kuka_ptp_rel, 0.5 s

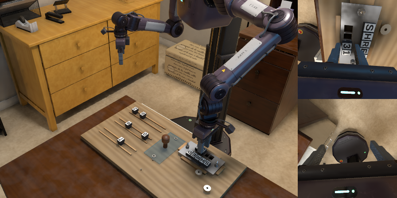R joints -2 0 -12 114 -1 -112 33, 418 -146 892, 0 0 -100, -34 -94 0, 110. L joints 58 95 -95 96 -53 -1 26, 293 544 827, 0 0 -100, 90 44 0, 33. Torso joints 782. Base. Camera 778 1218 1656, -28 -75 -60, -94 35 1

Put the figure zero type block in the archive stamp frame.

R: PTP_REL {A1 0.11, A2 0.00, A3 -0.05, A4 -0.12, A5 0.00, A6 -0.02, A7 0.05}
L: PTP_REL {A1 5.18, A2 -8.98, A3 9.03, A4 2.77, A5 -14.49, A6 -4.13, A7 11.09}
L: GRIP(37.9)
